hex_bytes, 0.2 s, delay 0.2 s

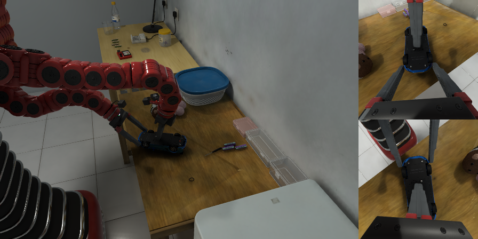R -96 715 804, -26 96 11, 42 0 91, 0. L -171 730 822, 72 68 -15, -20 0 -98, 78. Camera 776, -1 62 79, 100 2 0

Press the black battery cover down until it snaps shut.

82C7FB765800800800FFF8008008008008008001AB
